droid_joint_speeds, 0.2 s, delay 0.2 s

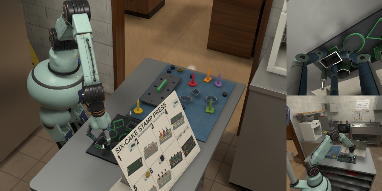R joints 50 36 96 14 43 -81, 355 -402 38, 9 3 -100, 93 35 9, 41, tips 0 -31 146, 22 13 145, -25 15 146. Torso joints 303. Base. Camera 869 -1511 1211, -23 76 -61, 95 30 2

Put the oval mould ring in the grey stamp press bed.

[-0.25, -0.22, 0.07, -0.09, 0.11, 0.33, 0.60, 0.000, 0.000, 0.000, 0.005, 0.002, 0.004, 0.000, 0.000, 0.000, 0.000, 0.000, 0.000, 0.00]
